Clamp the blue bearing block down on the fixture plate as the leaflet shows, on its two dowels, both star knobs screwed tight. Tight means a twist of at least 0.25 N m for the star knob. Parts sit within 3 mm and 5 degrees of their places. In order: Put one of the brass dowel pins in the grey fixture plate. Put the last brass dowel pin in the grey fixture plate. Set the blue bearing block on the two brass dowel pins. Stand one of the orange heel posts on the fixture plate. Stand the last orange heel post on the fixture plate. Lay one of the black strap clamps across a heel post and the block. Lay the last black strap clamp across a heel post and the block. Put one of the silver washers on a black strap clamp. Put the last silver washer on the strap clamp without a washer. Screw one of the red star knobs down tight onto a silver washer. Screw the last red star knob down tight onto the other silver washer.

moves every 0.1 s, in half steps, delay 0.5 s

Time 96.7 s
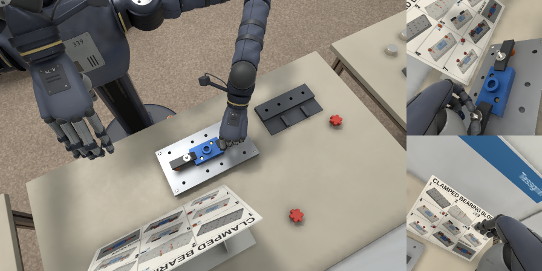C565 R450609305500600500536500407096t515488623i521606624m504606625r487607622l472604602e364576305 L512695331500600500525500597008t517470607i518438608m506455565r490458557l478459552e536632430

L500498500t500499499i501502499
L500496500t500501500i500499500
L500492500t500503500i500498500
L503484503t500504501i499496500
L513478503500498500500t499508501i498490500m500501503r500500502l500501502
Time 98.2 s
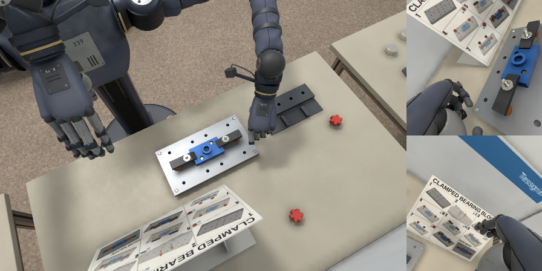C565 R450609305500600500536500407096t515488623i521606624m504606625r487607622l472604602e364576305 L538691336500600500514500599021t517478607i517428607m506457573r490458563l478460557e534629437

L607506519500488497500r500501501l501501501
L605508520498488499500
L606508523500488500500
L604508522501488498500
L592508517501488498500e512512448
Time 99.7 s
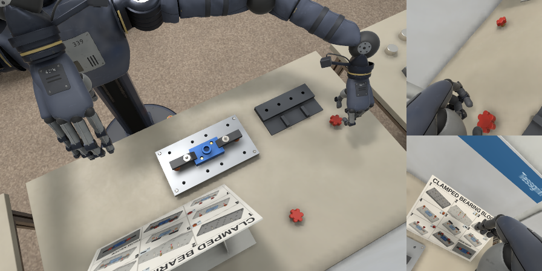C565 R450609305500600500536500407096t515488623i521606624m504606625r487607622l472604602e364576305 L605695350500600500489500599021t517478607i517428607m506457574r490460566l479461560e539635415

Lt501522517i498474516
Lt501529511i500472508
Lt500523503i501483501
Lt497512499i501493499
hold
Lt498502500
hold
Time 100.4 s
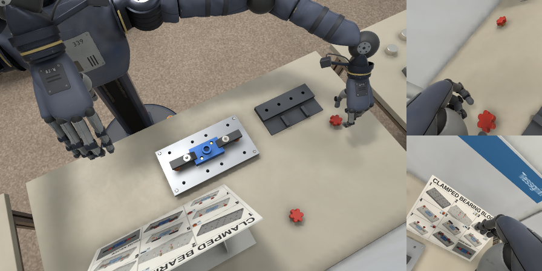C565 R450609305500600500536500407096t515488623i521606624m504606625r487607622l472604602e364576305 L605695350500600500488500599048t518494623i514406624m506457574r490460566l479461560e539635415

hold
hold
hold
hold
hold
hold
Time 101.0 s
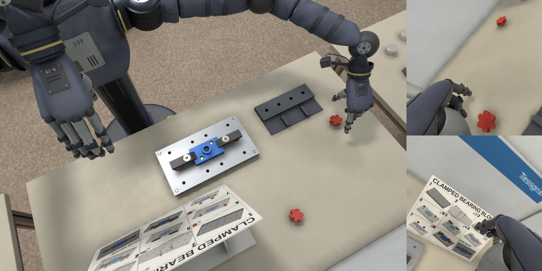C565 R450609305500600500536500407096t515488623i521606624m504606625r487607622l472604602e364576305 L605695350500600500488500599072t515512623i515394624m506457574r490460566l479461560e539635415

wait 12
L498508499t500495502i500511502
L500516497t500488502i500518502
L500522497502498501500t500489501i500516501
L500524500t500488500i500512500
L500522500t500493500i500511500
L500518500i500505500
L497512500t500497498i500505500
L498508499t500491499
Lt500489500
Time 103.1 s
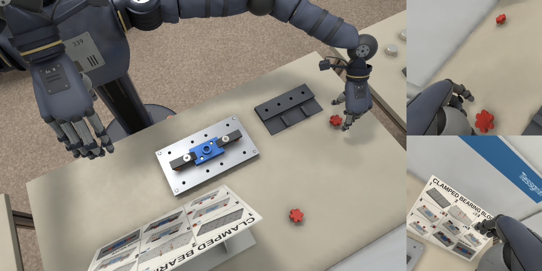C565 R450609305500600500536500407096t515488623i521606624m504606625r487607622l472604602e364576305 L605700350500600500488500599051t515500626i515413625m506457574r490460566l479461560e539637414

Lt500498500i500504499l500500499
Lt500496500i500508499m500500497r500500497l500500498
Lt500501500i499500500m500500501r501500500l501500500
Lt500494500i500503500m500500499r500500499l501500500
Lt500494500i500505501m500500502r500500502l500500501
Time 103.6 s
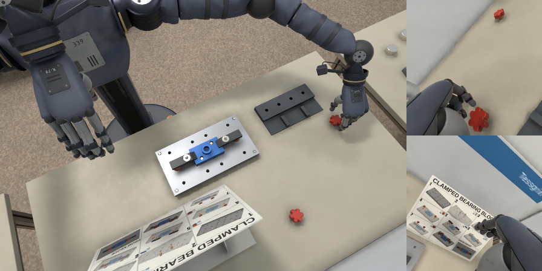C565 R450609305500600500536500407096t515488623i521606624m504606625r487607622l472604602e364576305 L605703349500600500488500599035t515489624i515422626m506457574r490460566l479461560e539638413

Lt500488500i500511500
Lt500488500i500507500r500500501
Lt500489500i500506500
Lt500499499i501505499
Lt500496498i501511497m500500497r500500497l501499498
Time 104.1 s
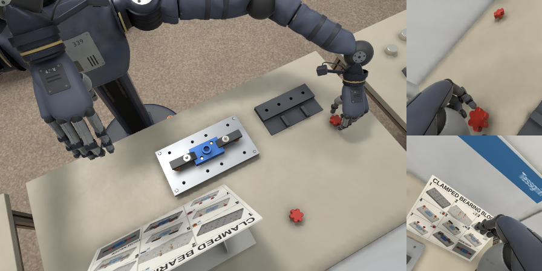C565 R450609305500600500536500407096t515488623i521606624m504606625r487607622l472604602e364576305 L605703349500600500488500599029t515485624i515426625m506457573r490460565l479461559e539638413

Lt501491497i503515495
L497498500t501488497i502512496m500500497r500500497l501500497
L493488499t501486497i501512497m500500497r500500497l500500498
L484476497i501511497m500500497r500500497l500500498
L460468492m500500497r500500497l500500498
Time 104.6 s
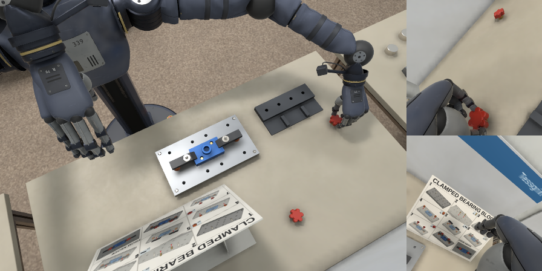C565 R450609305500600500536500407096t515488623i521606624m504606625r487607622l472604602e364576305 L605703349500600500488500599018t515478624i515434625m506457574r490460566l479461559e539638413

L435464490i502512497m500500497r500500497l501499498
L415464486500502500500
L403464482m500500497r500499497l500499498
L397466479
L397470479m500500497l500500498
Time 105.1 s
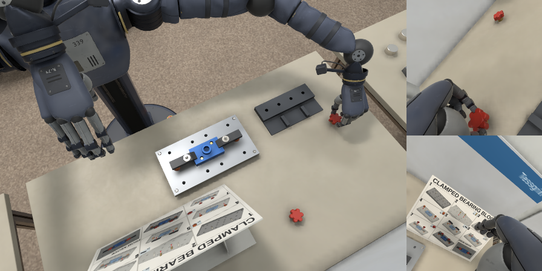C565 R450609305500600500536500407096t515488623i521606624m504606625r487607622l472604602e364576305 L602700349500600501488499599017t515477624i515435625m507457569r490460561l479460556e539635419

L398472482
L398472482t502487498m500499498r499499499l500499499
L396476481499502502500
L397476479
L397478479m500499500r500498499
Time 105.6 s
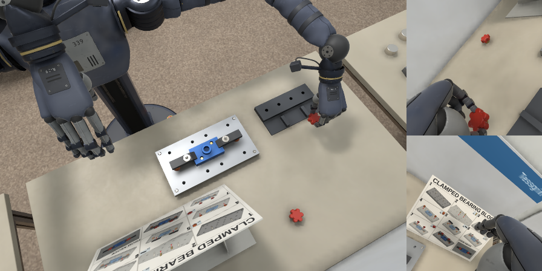C565 R450609305500600500536500407096t515488623i521606624m504606625r487607622l472604602e364576305 L577690344500600501488499599016t515477624i515435625m507457565r490459557l479459553e534630435

L396480481
L396480481
L396482481
L402488480
L410492482
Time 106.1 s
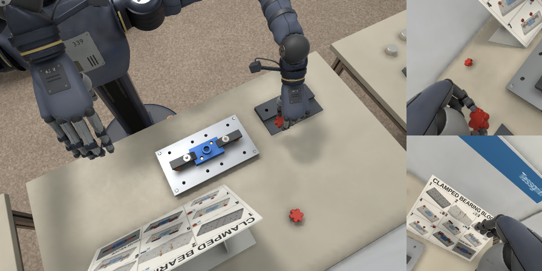C565 R450609305500600500536500407096t515488623i521606624m504606625r487607622l472604602e364576305 L549683339501600500489500599017t516477624i515435625m507456563r490458556l478458551e532628441

L428500487
L450508492500502500500
L475514495
L493518499
L499512502
